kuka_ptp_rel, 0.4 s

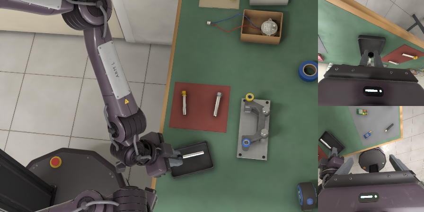R joints 1 1 -21 99 11 -100 22, 433 -110 201, 0 0 -100, -21 -98 0, 110. L joints 45 20 -102 71 -23 -58 -43, 473 98 52, 50 19 -85, -36 93 0, 16. Torso joints 930. Camera 629 -277 1383, -16 36 -92, 98 14 -11

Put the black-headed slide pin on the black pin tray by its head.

R: PTP_REL {A1 -0.01, A2 0.02, A3 -0.05, A4 0.03, A5 0.01, A6 0.00, A7 0.04}
L: PTP_REL {A1 -1.00, A2 -2.81, A3 -3.20, A4 -6.15, A5 4.36, A6 3.61, A7 -1.09}
L: GRIP(0.0)
